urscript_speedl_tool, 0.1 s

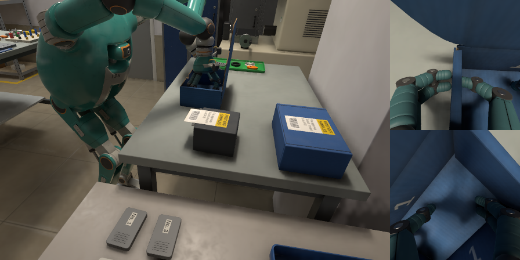R 51 377 840, 6 99 -14, -84 -2 -54, 75, tips 0 -46 144, 12 45 147, -12 48 145. L 121 379 975, 61 78 -13, -21 0 -98, 10, tips 0 14 130, 12 -13 131, -12 -13 131. Base. Camera 1246, 2 54 84, 100 -3 0

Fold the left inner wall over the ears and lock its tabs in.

speedl(in_tool([0.000, 0.000, 0.000, 0.00, 0.00, 0.00]), a=5) # right
rq_move(103) # right
set_thumb([0.000, 0.000, 0.000]) # right
set_index([0.000, 0.000, 0.000]) # right
set_middle([0.000, 0.000, 0.000]) # right
speedl(in_tool([0.003, -0.001, -0.005, 0.00, 0.00, 0.00]), a=5) # left
rq_move(255) # left
set_thumb([0.000, -0.054, -0.037]) # left
set_index([0.000, 0.040, -0.027]) # left
set_middle([0.000, 0.041, -0.023]) # left
set_base([0.000, 0.000, 0.00])
